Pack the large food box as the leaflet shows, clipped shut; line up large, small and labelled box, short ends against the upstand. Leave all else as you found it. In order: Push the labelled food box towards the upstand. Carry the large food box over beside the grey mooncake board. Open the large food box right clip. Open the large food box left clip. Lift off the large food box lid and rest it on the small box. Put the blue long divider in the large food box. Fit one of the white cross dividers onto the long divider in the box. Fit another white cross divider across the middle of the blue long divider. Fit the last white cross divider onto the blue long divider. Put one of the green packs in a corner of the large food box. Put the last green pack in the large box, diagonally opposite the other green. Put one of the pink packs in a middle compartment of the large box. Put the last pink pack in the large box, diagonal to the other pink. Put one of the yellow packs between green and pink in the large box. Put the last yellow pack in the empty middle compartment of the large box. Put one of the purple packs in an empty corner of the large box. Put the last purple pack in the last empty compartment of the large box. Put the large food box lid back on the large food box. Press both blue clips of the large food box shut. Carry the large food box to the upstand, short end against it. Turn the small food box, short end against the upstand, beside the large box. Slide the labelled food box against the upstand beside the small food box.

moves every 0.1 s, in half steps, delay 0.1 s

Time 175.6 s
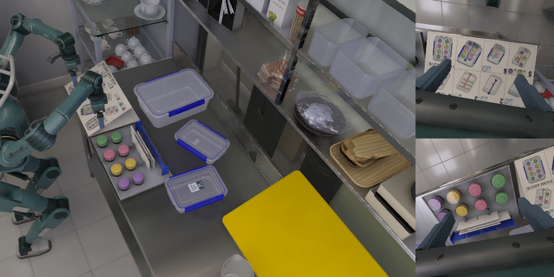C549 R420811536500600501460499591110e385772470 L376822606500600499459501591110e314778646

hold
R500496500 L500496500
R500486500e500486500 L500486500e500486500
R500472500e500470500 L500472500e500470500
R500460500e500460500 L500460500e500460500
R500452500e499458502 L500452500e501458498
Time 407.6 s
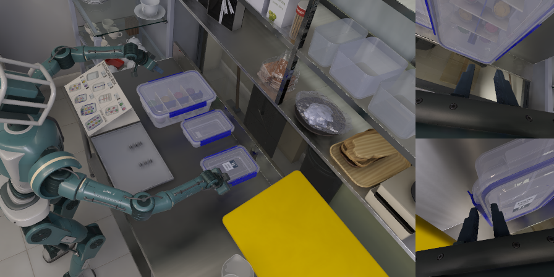C549 R570856492552573545454480586022e479805426 L479810621555574538435509576034e375779592

R487502561500498500500
R497502550
R507502539
R517500524
R520500514
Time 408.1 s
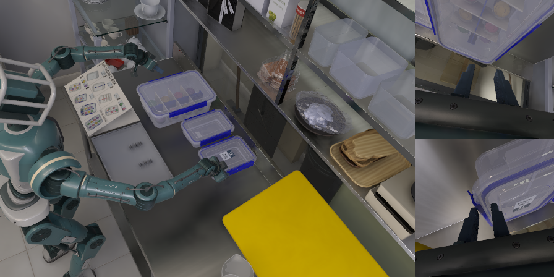C549 R568856507552573545453480586022e481806436 L479810621555574538435509576034e375779592

R512500506
hold
hold
R507500504501502498512
hold
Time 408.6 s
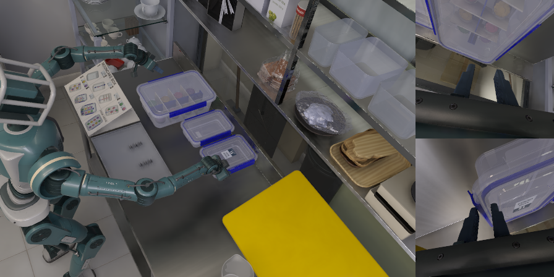C549 R569856508551573545452480586022e481806441 L479810621555574538435509576034e375779592

hold
R509500505503500499500
hold
hold
hold
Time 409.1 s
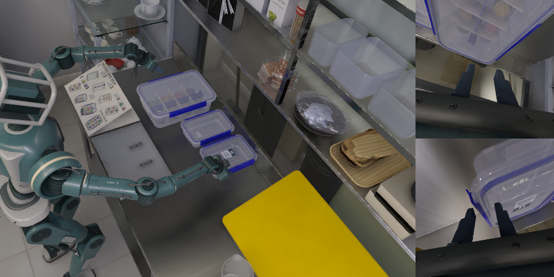C549 R570856509551573546452479585034e481806442 L479810621555574538435509576034e375779592

R501500498
hold
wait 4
R500498500
hold
hold
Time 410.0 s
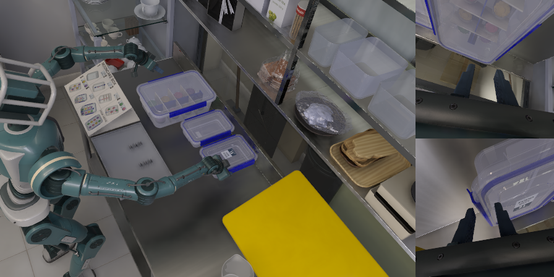C549 R570856509551573546453479586034e481806442 L479810621555574538435509576034e375779592

hold
R499480502 L500500500500500500540
R499458502 L500500500500500500540
R498430499 L500500500500500500540
R494414495500500500540 L500500500500500500540
R471418483500502500540e501458445 L500500500500500500540
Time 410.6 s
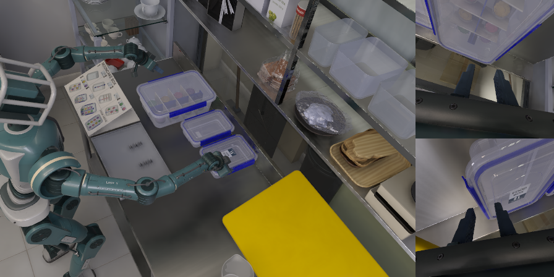C549 R570847509551573546452479586034e481803440 L479810621555574538435509576034e375779592

R448430469500502500540e495460417 L500500500500500500540
R434442462500500500540 L498498499500500500540
R431446460499500502540 L500498500500500500540
R429448459499500502538 L500500500500500500540
R427448458 L500502500500500500536
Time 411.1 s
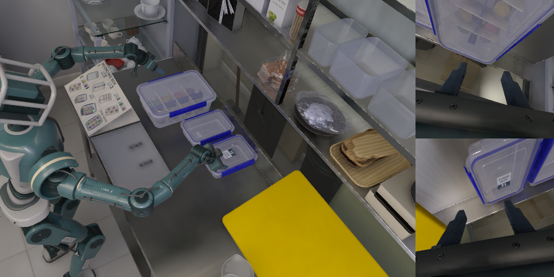C549 R557827502552572546453480586070e479794420 L479810621555574538435509576065e375779592

R429448459
R433448464 L500500500
R459470479
R486492493
hold
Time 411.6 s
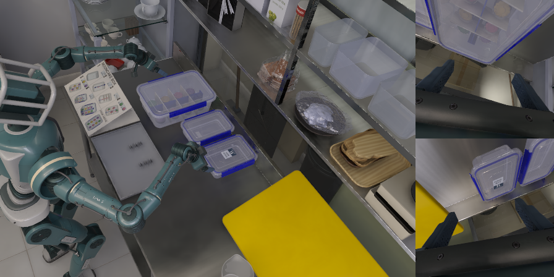C549 R540814492552572545453480586099e473791404 L479810621555574538435510576101e375779592

hold
hold
hold
hold
R500500500
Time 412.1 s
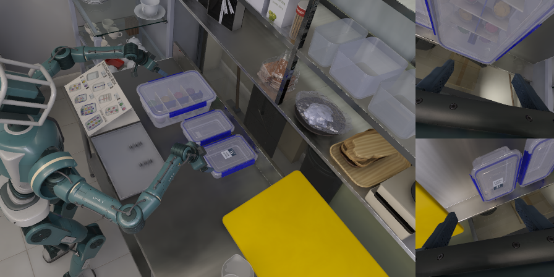C549 R540815492552573546453480586099e473791404 L479810621555574538435509576101e375779592

hold
hold
hold
hold
hold
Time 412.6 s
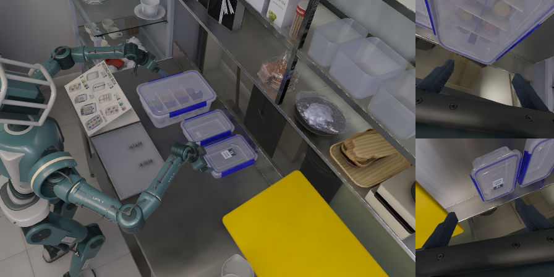C549 R540815492552573546453480586099e473791404 L479810621555574538435509576101e375779592

done
